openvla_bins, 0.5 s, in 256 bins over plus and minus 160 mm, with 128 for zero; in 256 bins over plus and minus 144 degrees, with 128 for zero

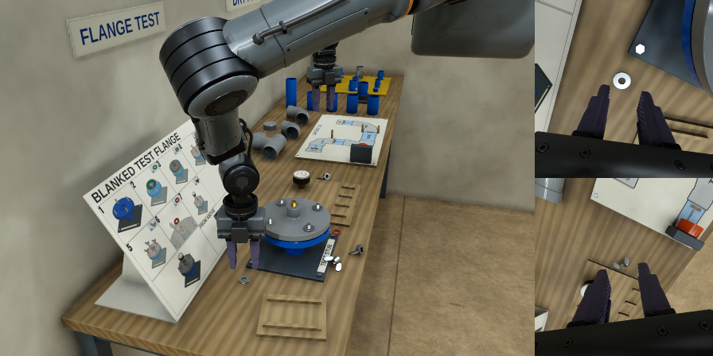R 172 -223 1354, 3 89 45, 96 -16 25, 35. L -49 177 932, 3 89 45, 100 0 -7, 35. Base. Camera 636, -3 -89 -45

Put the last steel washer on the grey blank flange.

128 128 128 128 128 128 95 126 156 146 128 128 128 96 128 128 128
